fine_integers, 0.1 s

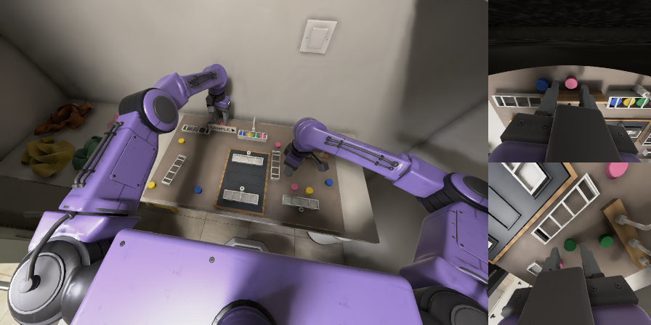R 452 -126 67, 0 0 -100, 86 -52 0, 41. L 676 206 67, 0 0 -100, -20 -98 0, 41. Base. Head 9 59. Camera 117 10 629, 51 8 -86, 15 -99 0
45213,-12574,6665,-27343,-15433,-9,4118,67573,20607,6701,31251,-3110,26,4133,0,0,0,1515,10296

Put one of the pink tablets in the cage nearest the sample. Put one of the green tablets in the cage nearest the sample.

45175,-12633,6357,-27342,-15433,-9,4118,67551,20476,6387,31251,-3125,44,4133,1,0,2,1515,10286
